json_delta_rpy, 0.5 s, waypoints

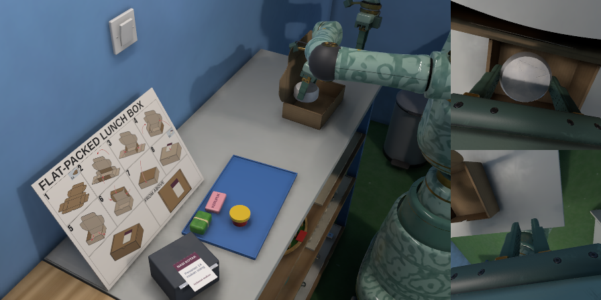R 429 -220 141, 0 24 -97, -2 -97 -24, 19. L 512 37 87, 20 0 -98, -2 -100 -1, 78. Base. Camera 60 1347 971, 38 -66 -64, -87 -50 0

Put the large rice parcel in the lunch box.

{"right": {"position": {"x": 0.1, "y": 0.8, "z": -0.4}}, "left": {"position": {"x": 4.1, "y": 1.3, "z": -51.0}, "rotation": {"roll": -0.1, "pitch": 0.0, "yaw": 0.8}, "grip": 0.68}}
